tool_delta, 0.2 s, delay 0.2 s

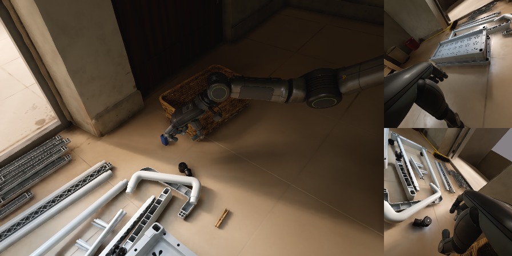R -104 756 718, -9 100 -2, -99 -9 -8, 29, tips 19 23 128, 19 89 129, 7 52 89, -12 48 79, -26 47 71. L 191 641 30, 0 100 0, 100 0 6, 114, tips 18 13 147, 25 -124 148, 5 -125 149, -15 -125 145, -33 -123 122. Camera 870, -7 69 72, 99 10 0

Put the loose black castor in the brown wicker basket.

R543517541498499489501t500499500i500500500m500500500r500500499l500500499 L500500500500500500500
